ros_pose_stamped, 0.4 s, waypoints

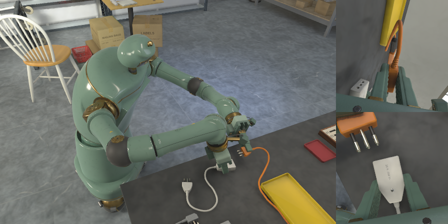R 717 -263 15, 25 14 -96, 47 -88 -1, 37. L 789 -204 61, 50 -85 -20, 13 -15 98, 13. Camera 716 -863 741, -25 72 -64, 94 33 0
right_pose: {position: {x: 0.7166, y: -0.2630, z: 0.0155}, orientation: {x: -0.959, y: -0.241, z: -0.140, w: 0.040}}
right_gripper: {position: 0.0368}
left_pose: {position: {x: 0.7894, y: -0.2043, z: 0.0607}, orientation: {x: 0.743, y: 0.215, z: 0.156, w: 0.614}}
left_gripper: {position: 0.0127}

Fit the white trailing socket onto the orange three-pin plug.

right_pose: {position: {x: 0.7154, y: -0.2655, z: 0.0515}, orientation: {x: -0.949, y: -0.278, z: -0.122, w: 0.092}}
right_gripper: {position: 0.0002}
left_pose: {position: {x: 0.7895, y: -0.2044, z: 0.0602}, orientation: {x: 0.743, y: 0.215, z: 0.157, w: 0.614}}
left_gripper: {position: 0.0000}
